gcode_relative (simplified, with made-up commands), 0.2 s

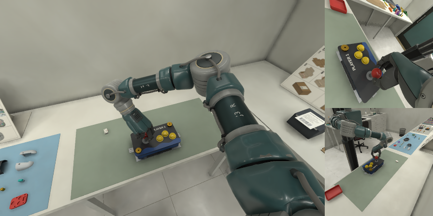R 470 -73 101, 0 0 -100, -85 -53 -1, 26, tips 15 25 124, 24 67 126, 6 66 125, -10 43 56, -22 42 50. Base. Head -20 46. Camera 130 -29 609, 65 -24 -72, -34 -94 0

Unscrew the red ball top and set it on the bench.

G91 G1 X0.0 Y-0.4 Z0.1 A0.3 B-0.1 C25.3 S11.4
